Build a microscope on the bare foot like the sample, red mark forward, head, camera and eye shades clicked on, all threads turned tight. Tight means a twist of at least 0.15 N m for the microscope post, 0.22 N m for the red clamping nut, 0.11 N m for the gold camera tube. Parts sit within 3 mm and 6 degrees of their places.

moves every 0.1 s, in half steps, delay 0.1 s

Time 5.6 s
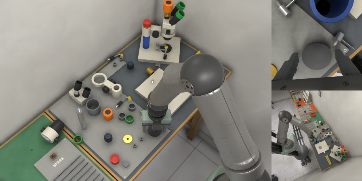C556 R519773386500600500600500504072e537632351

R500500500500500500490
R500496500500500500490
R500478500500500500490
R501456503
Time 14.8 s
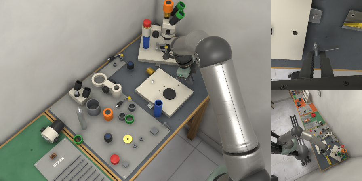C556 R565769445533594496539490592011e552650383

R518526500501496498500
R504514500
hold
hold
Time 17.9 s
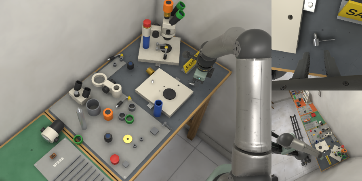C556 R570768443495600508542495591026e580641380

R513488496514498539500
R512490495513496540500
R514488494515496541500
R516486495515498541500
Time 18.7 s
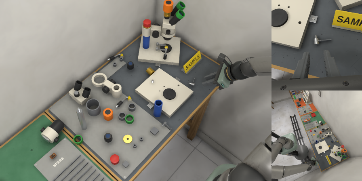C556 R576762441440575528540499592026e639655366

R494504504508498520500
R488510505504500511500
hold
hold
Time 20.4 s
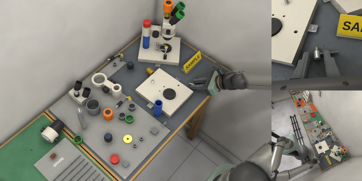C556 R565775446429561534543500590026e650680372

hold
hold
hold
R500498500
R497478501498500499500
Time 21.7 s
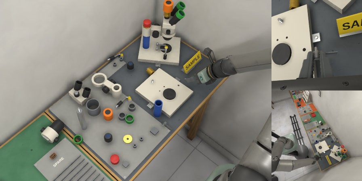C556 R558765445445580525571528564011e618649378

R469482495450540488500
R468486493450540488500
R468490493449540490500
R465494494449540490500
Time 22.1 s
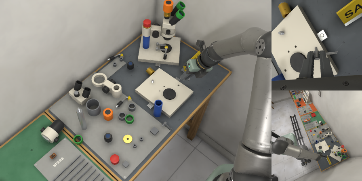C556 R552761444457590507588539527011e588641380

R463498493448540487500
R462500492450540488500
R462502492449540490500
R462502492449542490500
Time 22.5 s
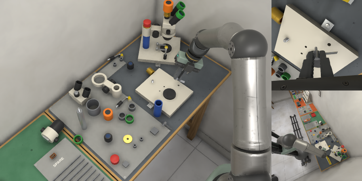C556 R543760443464592484593534484011e573646385

R459504493449540490500
R461504494454536490500
R467506494460532491500
R478516495473524495500
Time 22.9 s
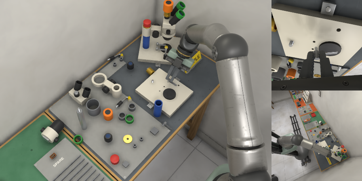C556 R535760441462584461584514448011e566657392

R487526498486514497500
R496520500
hold
hold
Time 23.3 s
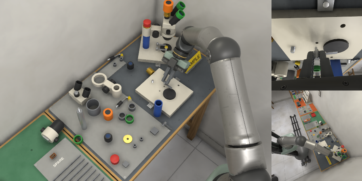C556 R532764441460579454578503437011e564664395

R500500500500500500500
R500504500496502498500
R503508499494504495500
R503510499495504493500
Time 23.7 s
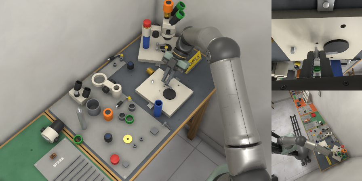C556 R532765441460579454577502437011e564664396

R500510500
R500510500
R500510500
R500510500
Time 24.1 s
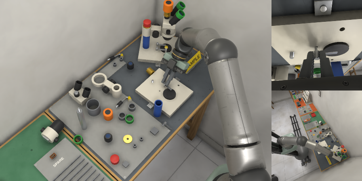C556 R532767441462579453576498435011e563666396

R500512500
R500512500
R500510500
hold
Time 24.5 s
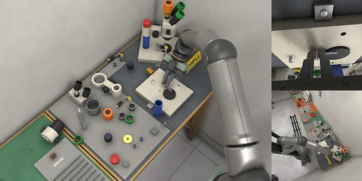C556 R532769440462579453576498435011e563668397

hold
R500500500
hold
hold
hold
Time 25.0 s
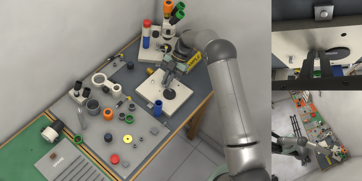C556 R532769440462579453576498435011e563668397

R500500500500500500516
hold
hold
hold
R503496504
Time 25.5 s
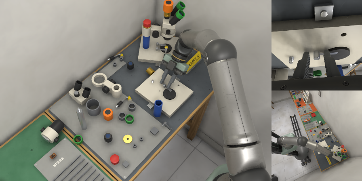C556 R532769440462579453576498435027e563668397

R509484513
R515474519
R515470519
R511476514
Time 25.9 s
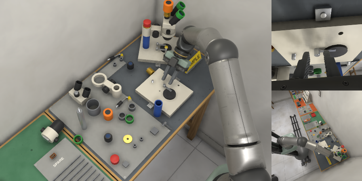C556 R534765443462579453576498435027e564667397

R505488507
hold
R500500500
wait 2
R497500496 B500498500
R495500493 B500496500
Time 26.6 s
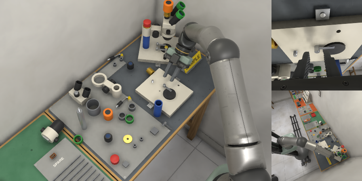C556 R535763445462579453576498435027e565667397

R491500491 B500494500
R488500487 B500492500
R487500487 B500490500
R486502484 B500489500
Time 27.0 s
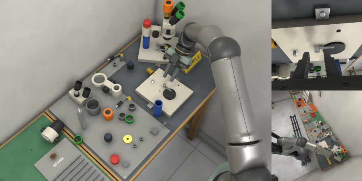C556 R535763445462579453576498435027e566665398

R483500480 B500488500
R480498478 B500486500
R480500478 B500485500
R480502477 B500485500
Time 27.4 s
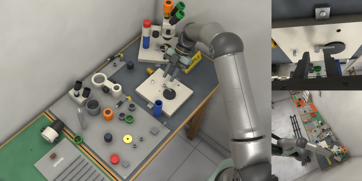C556 R535763444462579453576499435027e568663400

R479500476 B500485500
R479498476 B500484500
R480500478 B500484500
R481500479 B500485501
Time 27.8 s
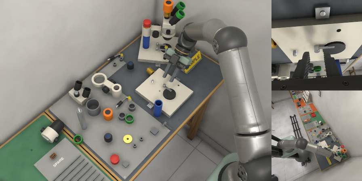C556 R535763444462579453576498435027e570660403

R481500479 B500487501
R483500480 B500488500
R486500484 B500489500
R488500487 B500491500
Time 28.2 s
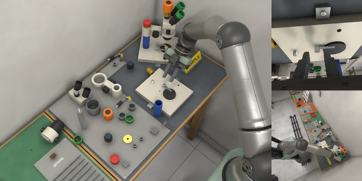C556 R535763444462579453576498435027e572657405

R490500488 B500493500
R491498491 B500494500
R496500496
hold
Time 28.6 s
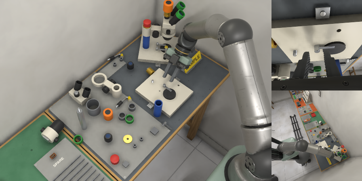C556 R535763444462579453576498436027e573656407

R499500497
hold
hold
hold
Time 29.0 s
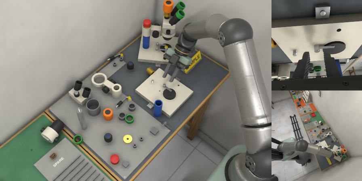C556 R535763444462579453576498436027e573656407

R488486505507496499500
R472470511516490499500
R448460518527480496500
R428458531537474494500
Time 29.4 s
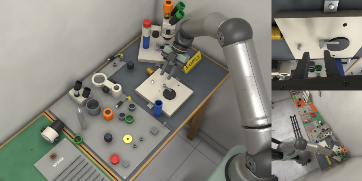C556 R531759446465583457580503440027e572653405

R412468550546470494500
R408482570547468495500
R410498584547468495500
R411506592548468493500
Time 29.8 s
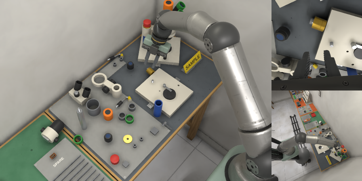C556 R512753458476595480592515463027e561652398

R412508594548468493500
R414510593547470495500
R423510586542472497500
R432510573538476497500
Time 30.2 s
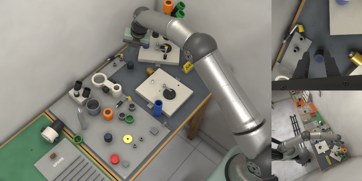C556 R493754478482598510598519492027e548664399

R456520552524484497500
R478526529512494499500
R493520514
R498508504502500501500
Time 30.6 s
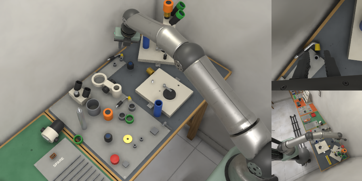C556 R484758488482596522598517504027e542676401

hold
hold
R497518492513500497495
R496536487523500494500
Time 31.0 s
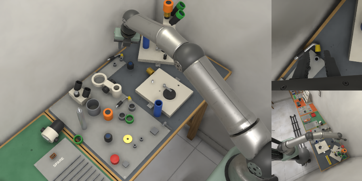C556 R484759488482595524598517505027e542677402

R493554492523500494500
R492566507518500496500
R494558512510502498500
R492536512
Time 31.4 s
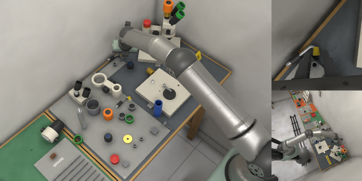C556 R482772487486591538599512507022e535677396

R498516508
hold
hold
hold
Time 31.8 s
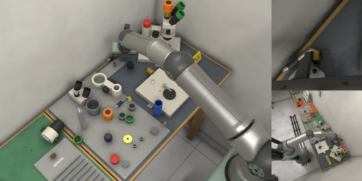C556 R482775489486591539599512506022e534682397

R500502500501500498478
R500500500
hold
hold
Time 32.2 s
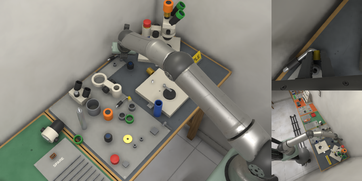C556 R482775489487591539599512506014e534682397

R500498500
R501478498
R505458491499502502500
R514444469499512502500
R525442446500522500500
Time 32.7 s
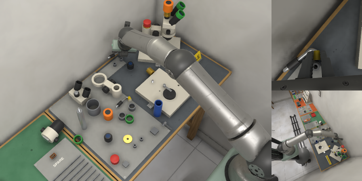C556 R483769487487591539599512505014e534678396

R535440421501530498500
R546450405500538500500
R551482391500542500500
R551518391500544500500
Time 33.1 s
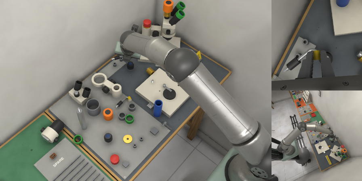C556 R491758469496591542597513481014e532659380

R543546407498538499500
R534558428498528499500
R520556461501516498500
R506544488
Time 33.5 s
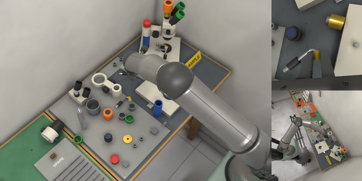C556 R500767451506591541590513457014e525655364

R501526498
hold
hold
hold
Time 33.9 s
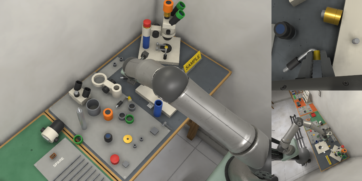C556 R500772450507591541589513456014e522659363

hold
R499504502
R497510501502500501500
R497512501
R500510500503500499500
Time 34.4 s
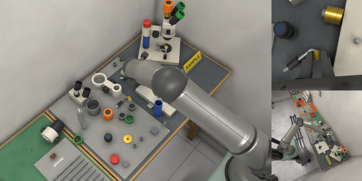C556 R499773450507590542589514457014e522659363

R502508501
R500508500
hold
hold
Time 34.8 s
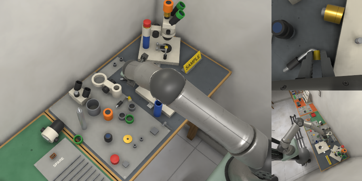C556 R500775450507590543589514457014e521661363

R501502498500500500510
hold
R500502500
hold
R498498499
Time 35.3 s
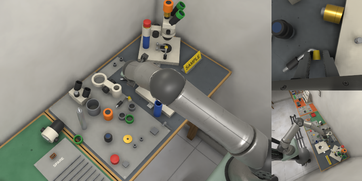C556 R500775450507590543589514457024e520661363

R497482492
R497464483498502504500
R500462482488510514500
R503470490477518524500
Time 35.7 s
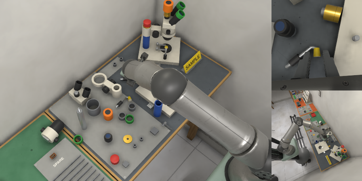C556 R499771448507590543589514456024e522658361

R508482502470526532500
R508494506468528537500
R506498510465528538500
R505498512464530540500
